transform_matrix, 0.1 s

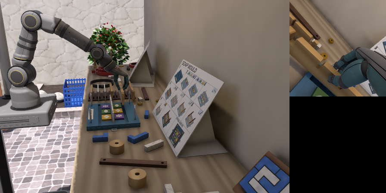R 530 -31 111, 0 0 -100, 100 -1 0, 8, tips 13 28 105, 18 49 105, 3 49 105. Base. Camera 420 -1305 490, 17 93 -32, 98 -18 0
matrix: 0.010 1.000 0.000 0.530 1.000 -0.010 -0.002 -0.031 -0.002 0.000 -1.000 0.111; gripper: 0.008; thumb: 0.013 0.028 0.105; index: 0.018 0.049 0.105; middle: 0.003 0.049 0.105
base: 0.000 0.000 0.000

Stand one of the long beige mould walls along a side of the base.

matrix: 0.008 1.000 0.000 0.530 1.000 -0.008 -0.006 -0.093 -0.006 0.000 -1.000 0.107; gripper: 0.000; thumb: 0.013 0.038 0.102; index: 0.018 0.043 0.104; middle: 0.003 0.045 0.103
